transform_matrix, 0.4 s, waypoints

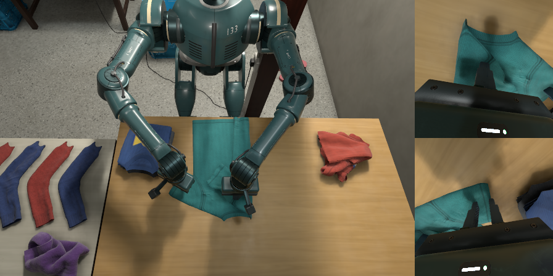R 583 -121 15, 1 0 -100, -51 -86 0, 24. L 622 79 17, 11 0 -99, -1 -100 0, 0. Base. Camera 804 -35 859, -43 2 -90, 1 100 2
right matrix: 0.863 -0.505 0.005 0.583 -0.505 -0.863 -0.002 -0.121 0.005 -0.001 -1.000 0.015; gripper: 0.024
left matrix: 0.994 -0.008 0.109 0.622 -0.008 -1.000 0.000 0.079 0.109 -0.001 -0.994 0.017; gripper: 0.000
base: 0.000 0.000 0.000

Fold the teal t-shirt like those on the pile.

right matrix: 0.863 -0.505 -0.002 0.582 -0.505 -0.863 0.008 -0.121 -0.006 -0.006 -1.000 0.009
left matrix: 0.995 -0.007 0.097 0.627 -0.007 -1.000 0.004 0.092 0.097 -0.005 -0.995 0.016
